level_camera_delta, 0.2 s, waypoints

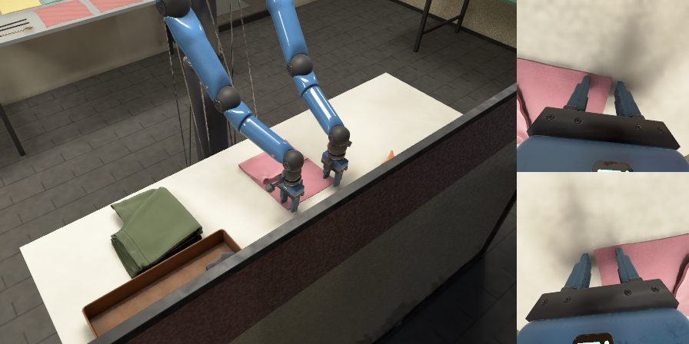R 111 1230 1110, -1 100 1, -63 -2 77, 46. L 287 1231 1243, -1 100 1, 63 2 -78, 46. Base. Camera 1246, 0 69 72, 100 0 0

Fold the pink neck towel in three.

R499501502500500500491 L498502502500500500491 B500500500
